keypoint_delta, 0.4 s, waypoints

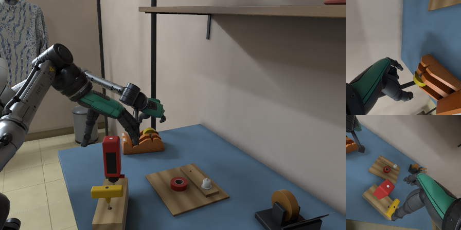R -146 295 595, 0 100 0, 95 0 30, 96, tips 15 -12 123, 21 106 124, 4 106 125, -13 107 122, -28 104 102. L -77 419 1028, -21 70 68, -97 -7 -23, 49, tips 15 -3 124, 15 -90 125, 6 -44 74, -10 -40 66, -21 -39 60. Camera 542, 1 36 93, 100 -3 0

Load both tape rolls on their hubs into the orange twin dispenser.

R500501500 L511467473526555431514543442t500500500i500500500m500500500r500500500l500500500
